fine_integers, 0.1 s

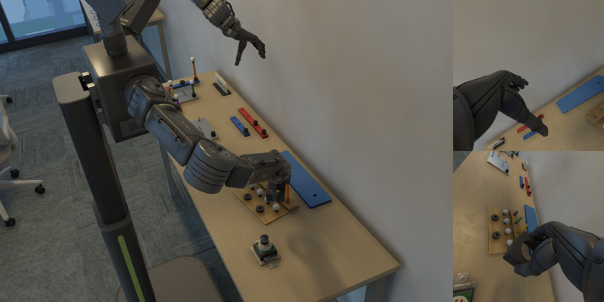R 381 -328 171, 0 -2 -100, 58 81 -1, 53, tips 13 8 105, 18 74 105, 3 74 105, -10 74 102, -23 70 91. L 474 -16 482, 0 0 -100, -100 0 0, 81, tips 13 10 103, 18 -89 104, 3 -90 105, -11 -90 102, -24 -88 86. Base. Camera -116 -1227 1079, 29 76 -58, 90 -42 -9
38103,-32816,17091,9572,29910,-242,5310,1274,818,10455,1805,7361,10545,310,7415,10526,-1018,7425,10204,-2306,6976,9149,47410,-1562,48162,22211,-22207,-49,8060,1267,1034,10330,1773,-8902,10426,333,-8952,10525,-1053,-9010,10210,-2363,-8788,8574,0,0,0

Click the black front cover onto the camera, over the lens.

33878,-36534,17004,6393,30750,-89,3827,1386,2662,10241,1776,6196,10521,315,6876,10485,-997,7160,10207,-2301,6962,9151,47398,-1570,48171,22212,-22206,-29,8060,1267,1034,10330,1773,-8902,10426,333,-8952,10525,-1053,-9010,10210,-2363,-8788,8574,4,8,-2
